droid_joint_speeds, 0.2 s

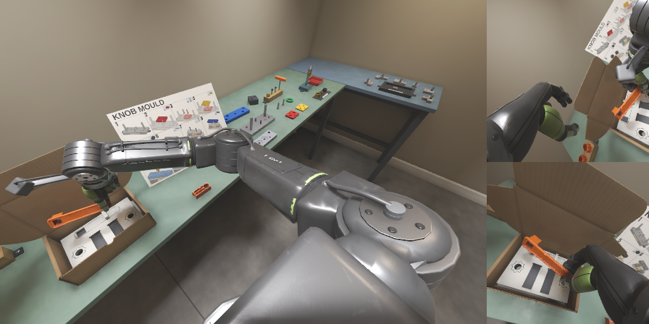R joints 73 7 -74 80 48 -80 72, 543 78 967, -16 18 -97, 99 3 -15, 0, tips 16 39 125, 24 55 125, 6 52 125, -10 42 56, -22 42 51. L joints 100 60 -80 107 72 -63 21, 556 239 1162, 30 8 -95, -85 47 -23, 44, tips 15 -18 124, 23 -77 125, 7 -77 125, -10 -40 66, -21 -39 60. Torso joints 453. Base. Head -40 46. Camera 86 -49 1423, 53 -45 -72, -64 -77 0

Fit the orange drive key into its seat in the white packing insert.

[-0.06, 0.03, 0.40, -0.22, 0.68, -0.20, -0.09, 1.00, 0.000, 0.000, 0.000, 0.000, 0.000, 0.000, 0.000, 0.000, 0.000, 0.000, 0.000, 0.000, 0.000, 0.000, 0.000, -0.28, 0.28, -0.03, 0.74, -0.51, 0.41, 0.12, 0.55, 0.000, 0.000, 0.000, 0.000, 0.000, 0.000, 0.000, 0.000, 0.000, 0.000, 0.000, 0.000, 0.000, 0.000, 0.000, 0.000, 0.000, 0.000, 0.00, 0.00, 0.00]
